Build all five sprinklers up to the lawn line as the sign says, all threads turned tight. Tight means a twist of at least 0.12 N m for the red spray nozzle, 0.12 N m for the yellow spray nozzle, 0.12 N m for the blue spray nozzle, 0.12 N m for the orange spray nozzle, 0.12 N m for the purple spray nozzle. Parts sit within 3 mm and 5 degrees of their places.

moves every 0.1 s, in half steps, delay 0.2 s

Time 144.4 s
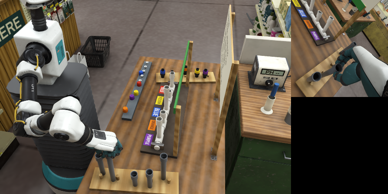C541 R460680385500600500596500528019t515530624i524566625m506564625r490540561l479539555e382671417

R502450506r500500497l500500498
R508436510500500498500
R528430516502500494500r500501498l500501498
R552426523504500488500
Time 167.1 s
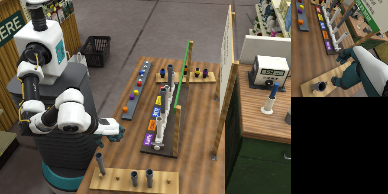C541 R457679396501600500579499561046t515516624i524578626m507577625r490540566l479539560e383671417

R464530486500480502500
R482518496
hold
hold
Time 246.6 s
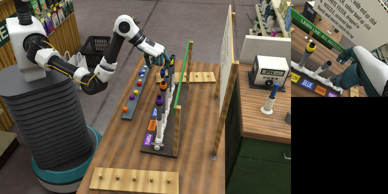C541 R507649474511599498597489478046t515516624i524577626m506577625r490541566l479539560e435670477

R515486564496484484500
R519486582496480480500
R521488598498476480500
R521496604500474482500
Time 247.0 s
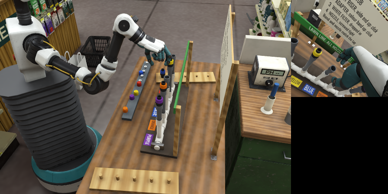C541 R511647487522598497597478490046t515516624i524577626m506577625r490541566l479539560e437673483

R517508606500474486500
R513522606500476492500
R507534604500480498500
R505542602500482502500
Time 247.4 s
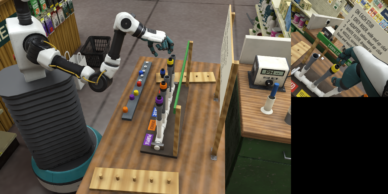C541 R515649506530596501595470505046t515516624i524577626m506577625r490541566l479539560e440680495

R501548598500482506500
R499552594498482508500
R499558590498482510500
R501564586498482510500
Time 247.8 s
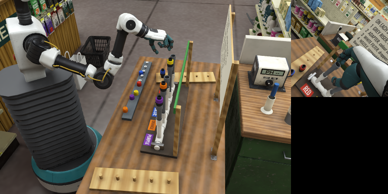C541 R515660526526596505595474517046t515516624i524577626m506577625r490541566l479539560e440687511

R503572580498482510500
R505580572498480510500
R507588558496480510500
R509592546496480510500
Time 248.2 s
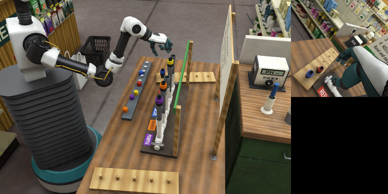C541 R516675543518598506594481530046t515516624i524577626m506577625r490541566l479539560e436693522

R506594536496482510500
R504588528498484508500
R502570518498490504500
R500548510
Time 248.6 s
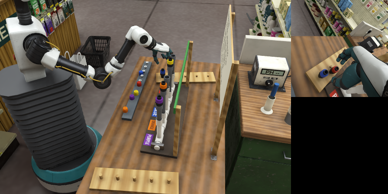C541 R517694550510599505590489542046t515516624i524577626m506577625r490541566l479539560e432700524

R498522504500498500500
hold
hold
hold
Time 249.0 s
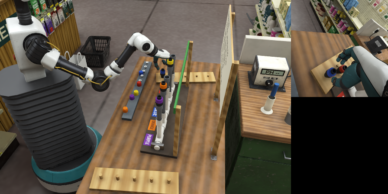C541 R518701552509599505589489545046t515516624i524577626m506577625r490541566l479539560e430703524

R496514502t500505501i500495500m501495500
R498530502
R498538502t500505500i500495500m500495500
R498526500t500505500i500494500m500495500
R496518502t500505500i500494500m500495500
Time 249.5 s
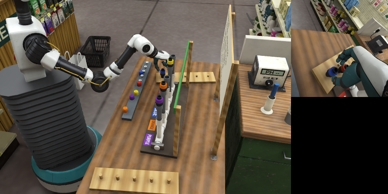C541 R518706552509599505589490545037t515520625i524573626m507573625r490541566l479539560e428705523

R496506502t500504500i500494500m500495500
R498502502t500505500i500494500m500495500
R498498500t500505500i500494500m500495500
Rt500501500i500499500m500495500
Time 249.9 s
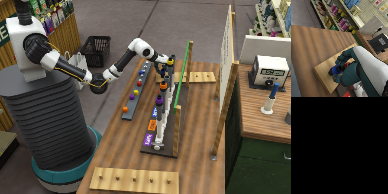C541 R518709552509599505589489545025t515525625i524566626m506566625r490541566l479539560e427706523

Rt501505499i499497499m500498499
Rt501512497i499494498m500496498r500500498l500500498
Rt502519494i499491497m499494496r500500497
Rt502519494m499493496r500500497l501500497
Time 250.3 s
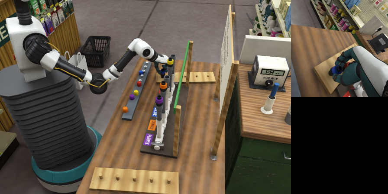C541 R518710552509599505589489545022t515527625i524563626m507564625r490540565l479539559e427706523

Ri498490497m500491497r500500497
Rr500500497l501501497
R498486502r500500497
R498470502r500500497l500500498
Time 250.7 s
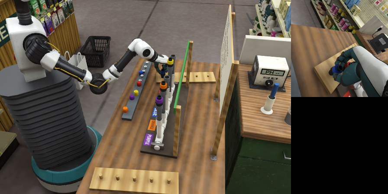C541 R518710552509599505589490545020t515528624i524563625m506564625r490540562l479539556e427706522

R496444500t501518495r500501497l500500498
R494418494500500498500
R494398484502500496500r499501498l500501498
R492390472504502492500
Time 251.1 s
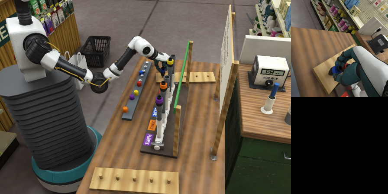C541 R518703552509599505589489545020t515528624i524563625m507564625r490541558l479540553e430703523

R487392460504502492500
R483400446504502492500r500501499l500501499
R481404436502504494500
R479410430502506494500
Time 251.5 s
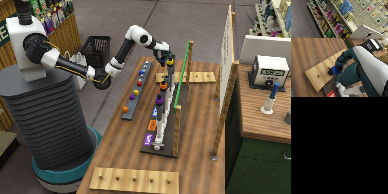C541 R517682545514599507589484543020t515528624i524563625m507564625r490541557l479540552e436694517

R479412428502506496500
R477414426502506498500
R477414422502506498500
R479418422500506498500
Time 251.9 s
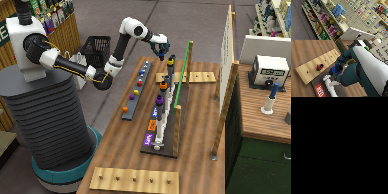C541 R513662529518598508590480539020t515528624i524563625m507564625r490542556l478541551e440685504

R481422416500506498500
R485428414500506500500
R491438408500506502500
R499452402498506502500
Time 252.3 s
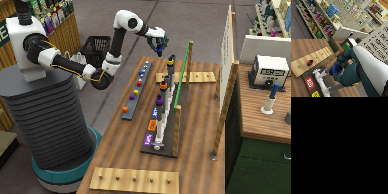C541 R510649514520598508591479536020t515528624i524563625m507564625r490542556l478541551e441674492

R507474400498506504500
R519496400496508508500
R527518406496508510500
R529534414496506510500
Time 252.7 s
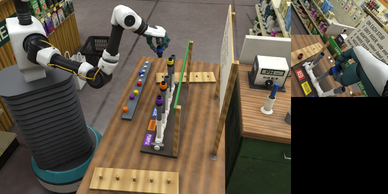C541 R512642491516598506593483531020t515528624i524563625m507564625r490542556l478541551e440665484

R523540430496504508500
R513536454
R506524480498502502500
R500510494
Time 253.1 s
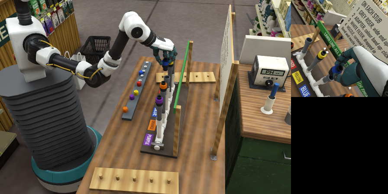C541 R517650477510599504595489529020t515528624i524563625m507564625r490542556l478541551e438662481

hold
hold
hold
hold
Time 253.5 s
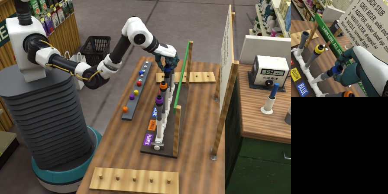C541 R518651476510599503595490528020t515528624i524563625m507564625r490542556l478541551e438663480

R496498500
R496502500
R498506502
R498508502
R496508502
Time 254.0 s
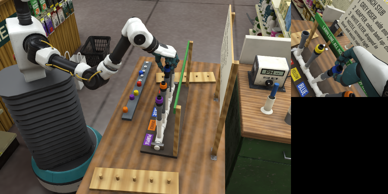C541 R518653476510599503595490528020t515528624i524563625m507564625r490542556l478541551e437664479

R496508502
R496506500
R496508502
R496508502
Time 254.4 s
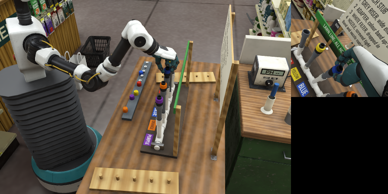C541 R518655476510599503595490528020t515528624i524563625m507564625r490542556l478541551e436666477

R496510502
R496508500
R496508500
R498510502
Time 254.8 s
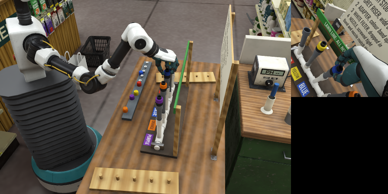C541 R518657476510599503595489528020t515528624i524563625m507564625r490542556l478541551e434667475

R498496502
hold
hold
R496496500
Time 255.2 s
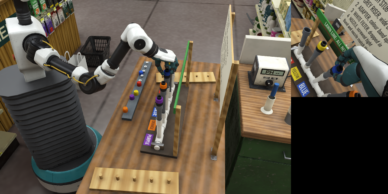C541 R518657476510599503595489528020t515528624i524563625m507564625r490542556l478541551e435667476

hold
hold
R498500502t503527491i498486495m499487494r500501500
R496502502t504533487i497483494m499484492
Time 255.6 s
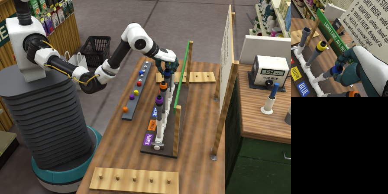C541 R518657476510599503595490528020t515528624i524563625m507564625r490542556l478541551e435667475

R496510502
R498516502t504534486i497483494
R498524502
R500530502
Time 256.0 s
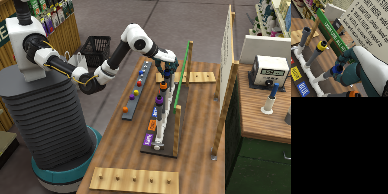C541 R518657476511599503595489528019t515529624i525563625m507563625r490543556l478541551e434668474

R500530500
hold
R504528502
hold
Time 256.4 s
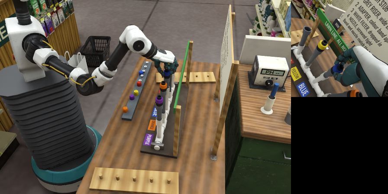C541 R517658476512599503595487528018t514530623i526563625m507565624r490543556l478541551e432668472

hold
R504512502
R502498502
R502496502
hold
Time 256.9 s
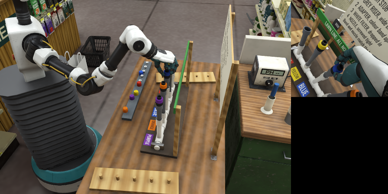C541 R518658475511599503595489528019t515530624i526563626m507564625r490543556l478541551e434668474

R498498504
hold
hold
R498496502t502517495i497491497m499491497
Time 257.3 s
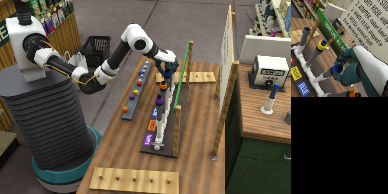C541 R518658475510599503595490528019t515529624i526563625m507564625r490543556l478541551e434667475

R496492502t500501500i500500501m500499500
Rt500498500i500502500m500502500
R496490502t500497500i501504500m500504500
R496478502t500491499i500511499m500510499r500499502l500499501
R496462504t500488500i499513500m500512500r500498504l500499504
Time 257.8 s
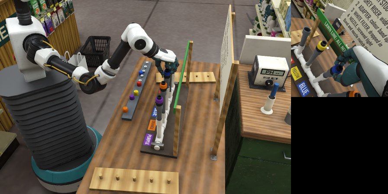C541 R518657476510599503595490528024t515526624i526565626m507566625r490543556l478541551e435667475

R498444510t500492500i498509499m500507500r500499503l500499503
R500436522500498498500i499503500r500499507l501499505
R507444546t500501500i499500500m499500500r500499505l501499504
R511460568500496498500r500499505l501499504
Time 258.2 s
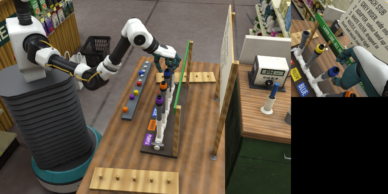C541 R518648477510599503595489529046t515516624i524577625m507577625r490541561l478540555e440661483

R515482590500496498500l500500502
R517500602500496498500
R519516610500494498500
R517526608500494498500
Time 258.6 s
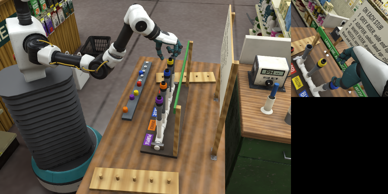C541 R521643491511599504594488531044t515517624i524577625m506577625r490540566l479539559e445659497

R513536606500494500500
R511546602500494502500
R509552598498494504500
R507560594498494506500
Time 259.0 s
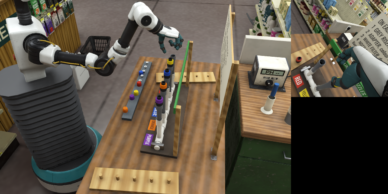C541 R524650513512599504593488534044t515517624i524577625m506577625r490540566l478539559e446666509

R505566590498494508500
R503572584496494508500
R505580574496494506500
R509586568496494506500
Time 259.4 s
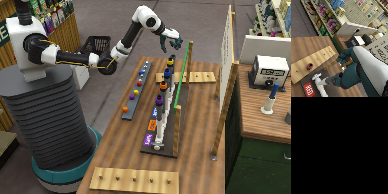C541 R526665533506600502592494539044t515517624i524577625m506577625r490540566l478539559e445673521

R513594552498494506500
R515598540498494504500
R514602524498496504500
R512592516498496502500
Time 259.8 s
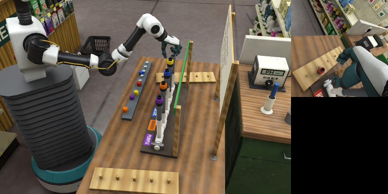C541 R528682544502600501591498542044t515517624i524577625m506577625r490540566l478539559e442681527

R508572510
R504548506500498500500
R500524504
hold
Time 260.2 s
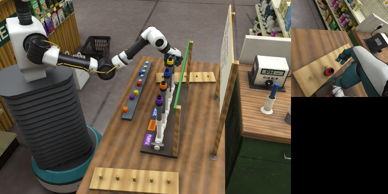C541 R531700547500600500589500545044t515517624i524577625m506577625r490540566l478539559e439687527

hold
hold
hold
R496512498t500505500i500495500m500496500
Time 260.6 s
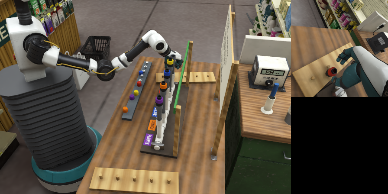C541 R531702547500600500589500545044t515517624i524577625m506577625r490540566l478539559e439688527

R496528498
R496534498i500495500m500496500
R496526500t500504500i500495500m500496500
R496516500i500495500m500496500
R498506502t500504500i500495500m500496500
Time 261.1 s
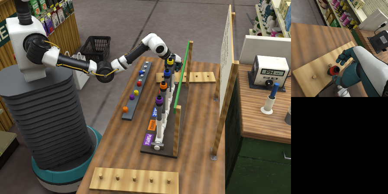C541 R531707547500600500589500545035t515522624i524571625m506572625r490540566l478539559e438691526

R498500502t500504500i500495500m500496500
Rt500504500i500495500m500496500
Rt500504500i500494500m500496500
Rt500499500i500499500m500496500
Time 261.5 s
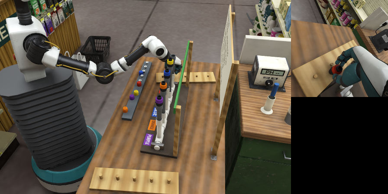C541 R531710547500600500589500545025t515526624i524565626m506567625r490540566l478539559e437692526

Ri500500499m500496500
Rm500495500
Rt501509498i499494499m500499499r500500499
Rt501515497i499492499m500498499r500500497l501500497
